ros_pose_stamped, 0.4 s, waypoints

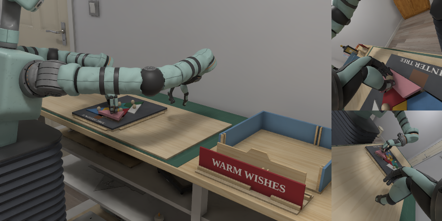R 554 -385 923, 0 1 -100, -15 99 1, 40, tips 13 13 105, 20 65 106, 5 66 105. L 424 -141 859, 2 -2 -100, 34 94 -1, 9, tips 13 -27 104, 20 -48 105, 5 -49 105. Base. Camera -553 -1265 1409, 71 61 -35, 65 -76 2
right_pose: {position: {x: 0.5539, y: -0.3847, z: 0.9225}, orientation: {x: 0.073, y: -0.997, z: -0.003, w: 0.001}}
right_gripper: {position: 0.0396}
right_thumb: {thumb_x: 0.0126, thumb_y: 0.0134, thumb_z: 0.1049}
right_index: {index_x: 0.0196, index_y: 0.0655, index_z: 0.1056}
right_middle: {middle_x: 0.0051, middle_y: 0.0657, middle_z: 0.1055}
left_pose: {position: {x: 0.4237, y: -0.1407, z: 0.8589}, orientation: {x: 0.173, y: 0.985, z: -0.010, w: 0.013}}
left_gripper: {position: 0.0094}
left_thumb: {thumb_x: 0.0131, thumb_y: -0.0267, thumb_z: 0.1042}
left_index: {index_x: 0.0200, index_y: -0.0483, index_z: 0.1052}
left_middle: {middle_x: 0.0052, middle_y: -0.0491, middle_z: 0.1053}
base: {forward: 0.0000, left: 0.0000, turn_left: 0.000}

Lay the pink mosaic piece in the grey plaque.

right_pose: {position: {x: 0.5540, y: -0.3846, z: 0.9225}, orientation: {x: 0.073, y: -0.997, z: -0.003, w: 0.001}}
right_thumb: {thumb_x: 0.0125, thumb_y: 0.0136, thumb_z: 0.1049}
right_index: {index_x: 0.0196, index_y: 0.0657, index_z: 0.1056}
right_middle: {middle_x: 0.0051, middle_y: 0.0658, middle_z: 0.1054}
left_pose: {position: {x: 0.4237, y: -0.1402, z: 0.8532}, orientation: {x: 0.181, y: 0.983, z: -0.010, w: 0.003}}
left_gripper: {position: 0.0000}
left_thumb: {thumb_x: 0.0121, thumb_y: -0.0327, thumb_z: 0.1032}
left_index: {index_x: 0.0195, index_y: -0.0461, index_z: 0.1044}
left_middle: {middle_x: 0.0050, middle_y: -0.0451, middle_z: 0.1034}
base: {forward: -0.0001, left: 0.0001, turn_left: 0.000}
